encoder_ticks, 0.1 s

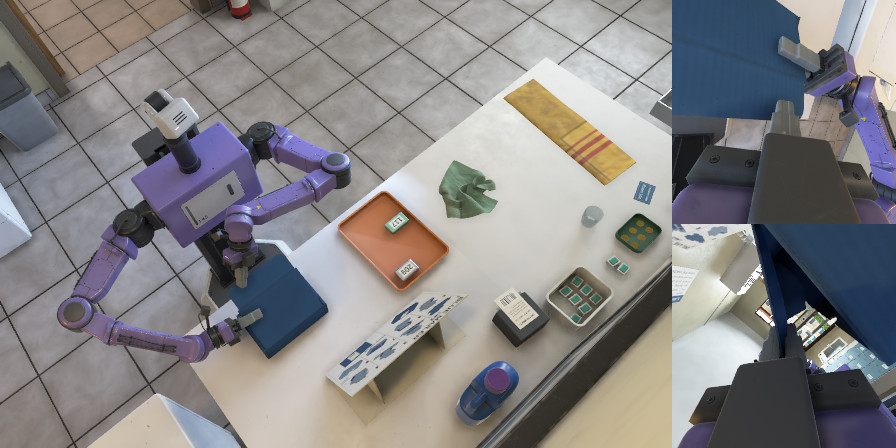R joints 90 69 70 110 14 -48 28, 477 -110 136, 11 98 -15, -58 -6 -81, 10. L joints 96 23 101 121 -78 -89 137, 395 -91 206, 35 -44 -83, 8 -87 50, 0. Torso joints 736. Base. Camera 1125 -175 1637, -42 26 -87, 63 77 -8
3070,2827,2841,3297,2208,1504,2366,10,3139,2308,3191,3420,1164,1034,3602,0,736,0,0,2048

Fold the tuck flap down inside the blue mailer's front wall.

3074,2827,2842,3296,2210,1504,2375,0,3104,2312,3165,3447,1108,1050,3619,0,734,0,0,2048
